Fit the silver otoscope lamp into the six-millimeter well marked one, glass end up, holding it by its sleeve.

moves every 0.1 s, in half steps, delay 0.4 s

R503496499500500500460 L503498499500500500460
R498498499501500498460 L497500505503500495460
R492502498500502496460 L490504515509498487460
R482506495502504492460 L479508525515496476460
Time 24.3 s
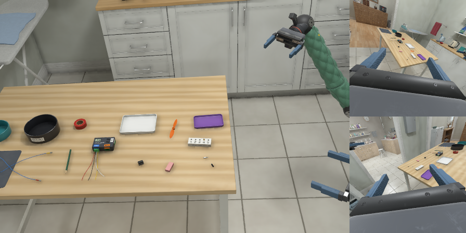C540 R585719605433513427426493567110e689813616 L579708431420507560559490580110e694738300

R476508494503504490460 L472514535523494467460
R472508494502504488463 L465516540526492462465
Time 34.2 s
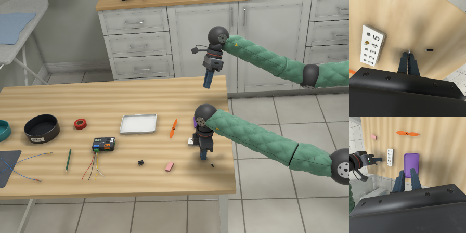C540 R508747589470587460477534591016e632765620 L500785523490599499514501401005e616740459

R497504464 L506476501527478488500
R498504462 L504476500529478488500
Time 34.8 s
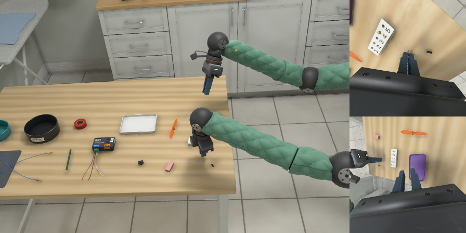C540 R507749579470587460477534591016e630766616 L500779523499597523535522409005e615741456

R498504462 L503476506529478488500
R498506462 L504476509529478488500
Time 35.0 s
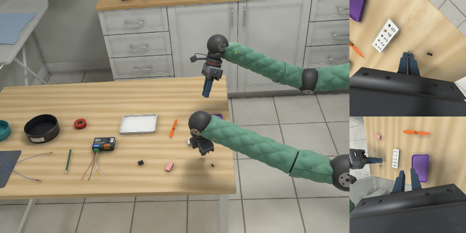C540 R506750575470587460477534591016e629767614 L499777523501595532543529415005e615742454

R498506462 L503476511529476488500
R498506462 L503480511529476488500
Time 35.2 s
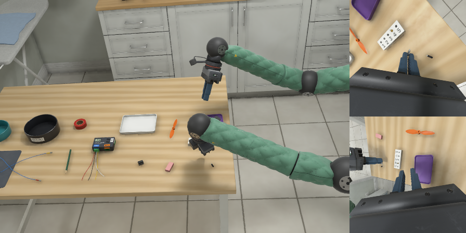C540 R505752571470587460477534591016e629768612 L499775524502591542552535422005e615744453

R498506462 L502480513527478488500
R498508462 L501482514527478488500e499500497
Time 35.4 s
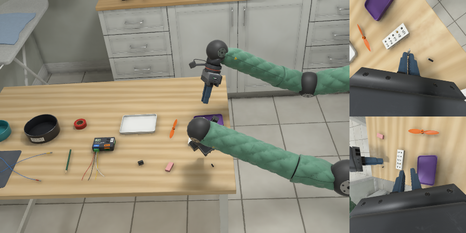C540 R505753568470587460477534591016e628769610 L499773525502586551559540430005e616747453

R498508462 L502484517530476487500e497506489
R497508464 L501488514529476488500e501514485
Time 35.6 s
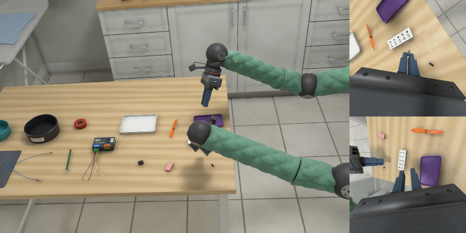C540 R504754564470587460477534591016e627769609 L499771526501580560567544440005e617751452

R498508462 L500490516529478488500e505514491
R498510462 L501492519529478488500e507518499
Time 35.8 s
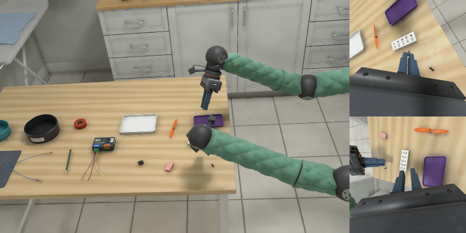C540 R504755560470587460477534591016e626770607 L499770528500574567574546450005e618753452

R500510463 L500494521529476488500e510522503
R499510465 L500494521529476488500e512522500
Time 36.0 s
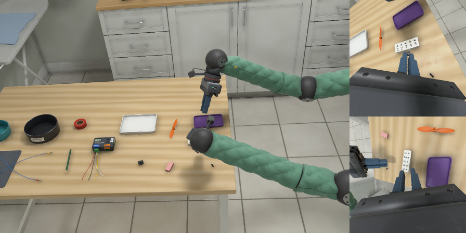C540 R503756557470587460478534591016e626771605 L499769530497567574580547461005e619757450

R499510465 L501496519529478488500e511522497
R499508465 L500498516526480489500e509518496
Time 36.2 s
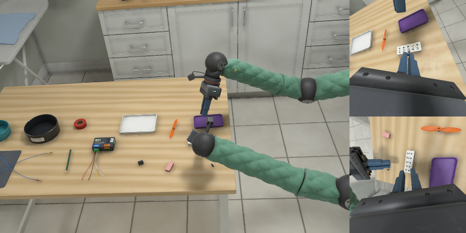C540 R503758553470587460477534591016e625772603 L499768532494560580584546472005e621761449

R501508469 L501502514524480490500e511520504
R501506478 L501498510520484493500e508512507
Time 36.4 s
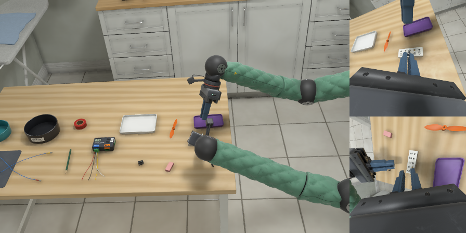C540 R502759549470587460477534591016e625773601 L498768534489552585588544485005e623766448

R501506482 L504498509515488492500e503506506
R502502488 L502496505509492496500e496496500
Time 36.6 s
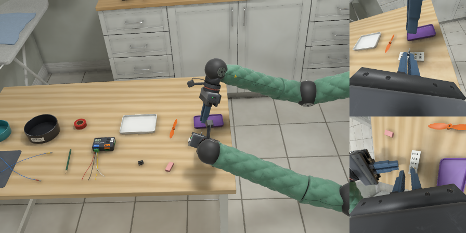C540 R502760546470587460477534591016e624774599 L498768537484544588591542495005e625770447

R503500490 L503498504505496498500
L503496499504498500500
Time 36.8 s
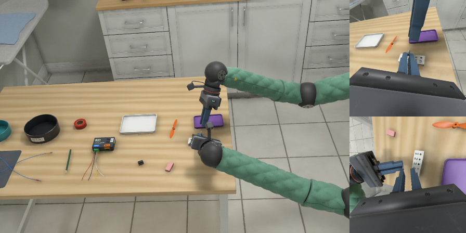C540 R502762543470587460477534591016e624774598 L498769538480538590592539504005e627773447

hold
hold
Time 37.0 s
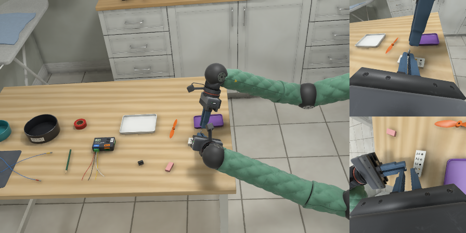C540 R502762542470587460477534591016e624775597 L498769539478535591593536508005e627775446

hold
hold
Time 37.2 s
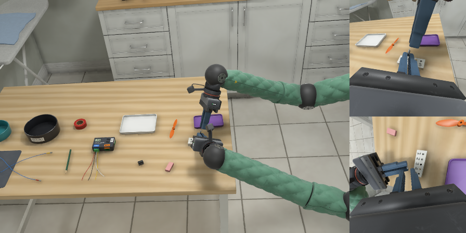C540 R502763542470587460477534591016e624775597 L498769539477534591593536510005e628775446

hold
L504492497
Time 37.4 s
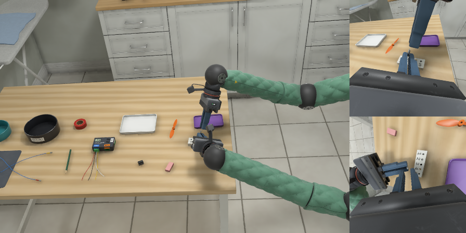C540 R502763542470587460477534591016e624775597 L498769539477534591593536510005e628776446

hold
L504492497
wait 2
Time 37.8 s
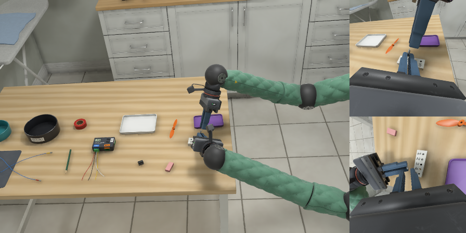C540 R502763542470587460477534591016e624775597 L498769539477534591593536510005e628776446

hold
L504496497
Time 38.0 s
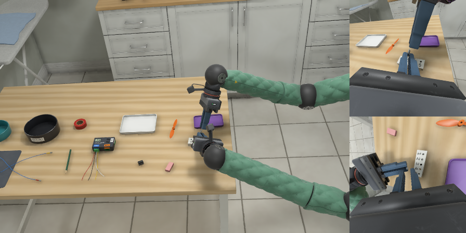C540 R502763542470587460477534591016e624775597 L498768539477534591593536510005e628776446

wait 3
R500498496498498499500
R497502494
R496506491496498500500
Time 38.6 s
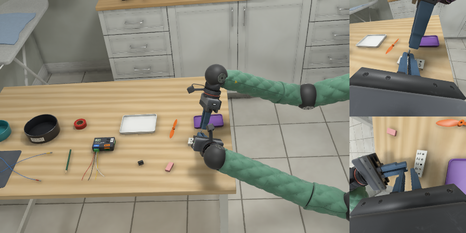C540 R502763542470587460477534591016e624775597 L498768539477534591593536510005e628776446

R498508492
R499508493
R500504496
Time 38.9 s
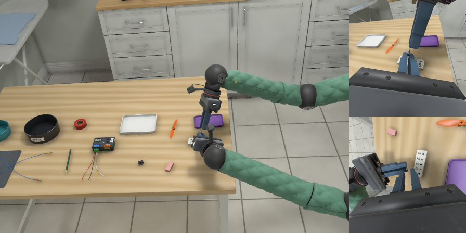C540 R501763541471587459477535591016e623775597 L498768539477534591593536510005e628776446

R500502496
hold
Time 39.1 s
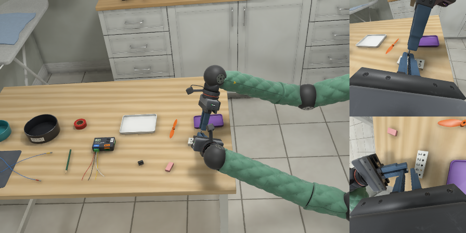C540 R501764540471586458476537590016e624775596 L498768539477534591593536510005e628776446

hold
hold
